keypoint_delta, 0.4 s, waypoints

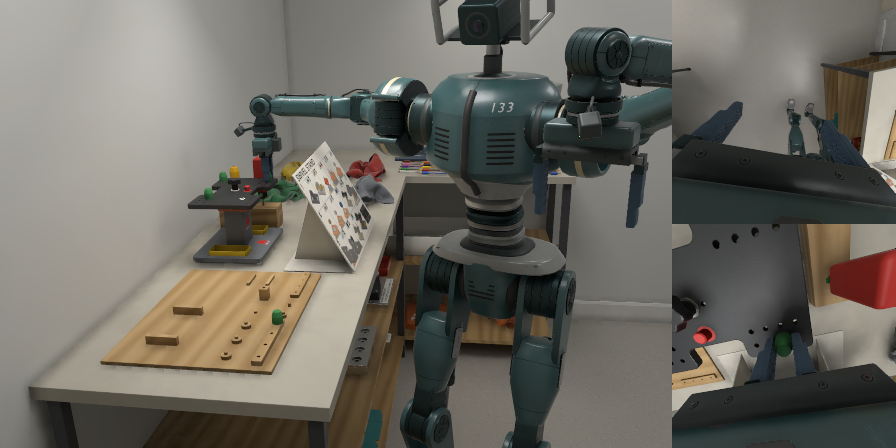R -223 479 1884, 1 100 0, 18 0 98, 23. L 325 282 846, 0 100 0, -81 0 58, 110. Base. Camera 673, -1 32 95, 100 4 0

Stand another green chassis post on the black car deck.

R500499500497500488501500508 L500500500 B500500500
